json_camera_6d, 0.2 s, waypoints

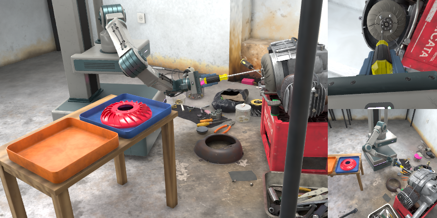R 246 -146 1682, 96 -18 -21, 19 98 5, 31. Base. Camera 952, -6 -91 -42
{"arm": {"position": [0.246, -0.146, 1.682], "rotation": [-0.195, 0.085, -0.977, 0.192, 0.980, 0.046], "gripper": 0.031}, "base": [0.000, 0.000, 0.000]}

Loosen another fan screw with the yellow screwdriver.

{"arm": {"position": [0.245, -0.147, 1.681], "rotation": [-0.047, 0.634, -0.772, 0.272, 0.752, 0.601], "gripper": 0.021}, "base": [0.000, 0.000, 0.000]}
